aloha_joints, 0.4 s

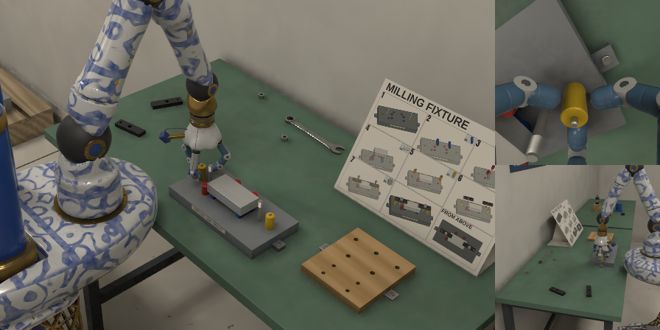R joints 7 21 7 137 -6 22 -26, 372 -7 48, 1 0 -100, 87 50 1, 29, tips 0 -25 132, 19 10 132, -19 11 132. Torso joints 575. Base. Camera -596 -1168 1196, 56 58 -60, 74 -67 4
[0.129, 0.370, 0.115, 2.391, -0.103, 0.377, -0.446, 0.21, 0.000, -0.025, 0.132, 0.019, 0.010, 0.132, -0.019, 0.011, 0.132, 0.575, 0.000, 0.000, 0.000]

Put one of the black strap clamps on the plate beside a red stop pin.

[0.105, 0.275, 0.141, 2.376, -0.076, 0.487, -0.413, 0.34, 0.000, -0.032, 0.132, 0.027, 0.015, 0.133, -0.027, 0.016, 0.132, 0.575, 0.000, 0.000, 0.000]
